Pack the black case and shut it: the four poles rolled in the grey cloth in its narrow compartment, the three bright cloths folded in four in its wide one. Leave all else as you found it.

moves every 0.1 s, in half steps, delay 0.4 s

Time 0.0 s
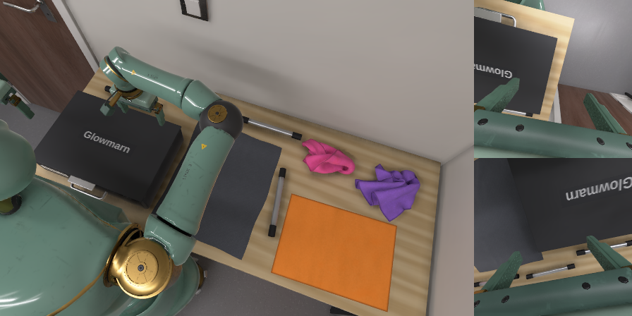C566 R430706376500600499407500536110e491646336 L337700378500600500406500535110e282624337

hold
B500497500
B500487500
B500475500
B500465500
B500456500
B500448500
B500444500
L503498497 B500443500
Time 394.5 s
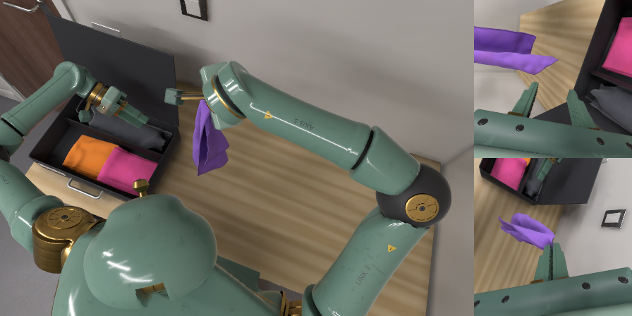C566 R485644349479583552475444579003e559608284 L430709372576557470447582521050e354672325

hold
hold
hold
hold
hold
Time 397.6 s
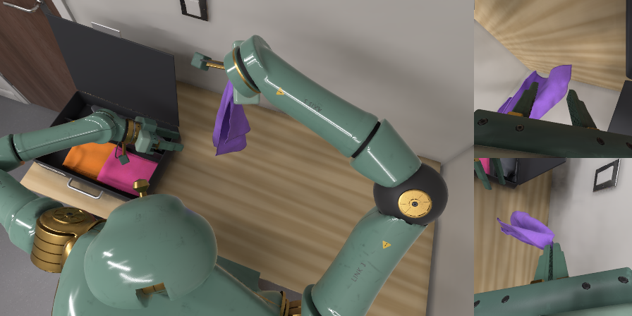C566 R500644363494583556498444583003e559608285 L458713359583555510466536587050e350672319

R511498509500506500500 L525500487526504496500
R508498506500506500500 L525500487523504494500
R508500504 L525500485521504495500
R506500504 L518498490518504496500
R505498503501502502500 L511498494512502498500
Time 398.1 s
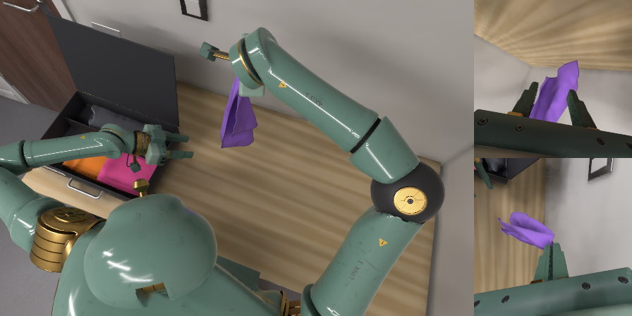C566 R505643367499582557504444582003e558608286 L466714355586548519471515595050e351676320

R502498499
hold
hold
hold
hold
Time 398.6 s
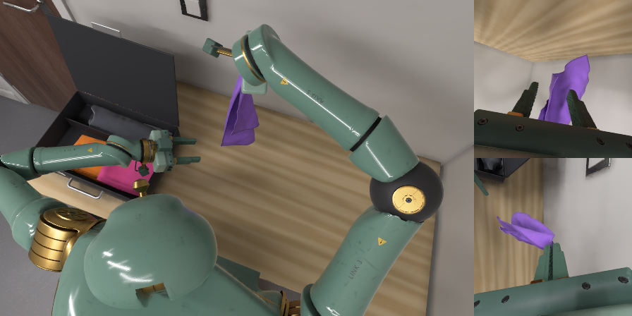C566 R506643368500582557506444582003e558609286 L471714353588542523475500597050e353683321

hold
hold
hold
hold
hold
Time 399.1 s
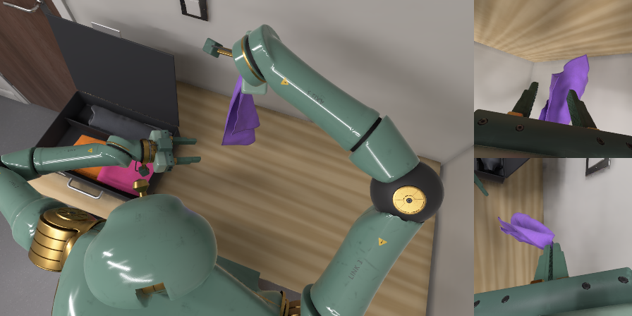C566 R506643368500582557506444582003e558609286 L471714353588542523474500597050e353683321

hold
hold
hold
hold
hold
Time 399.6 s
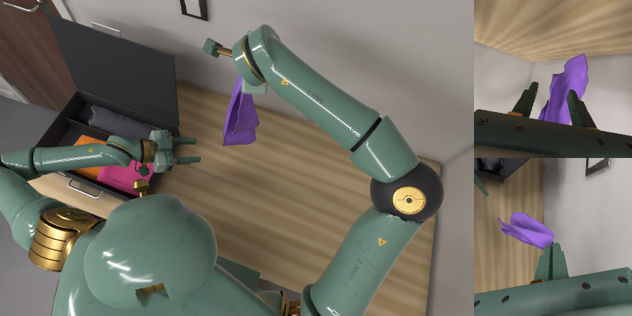C566 R506643368500582557506444582003e558609286 L471714353588542523474500597050e353683321

hold
hold
hold
hold
hold
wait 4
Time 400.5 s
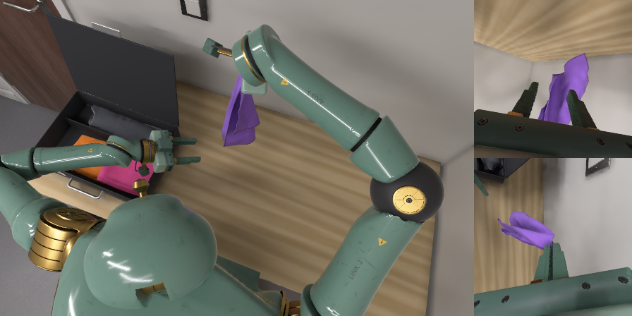C566 R506643368500582557506444582003e558609286 L471714353588542523474500597050e353683321

hold
hold
hold
hold
L506500500
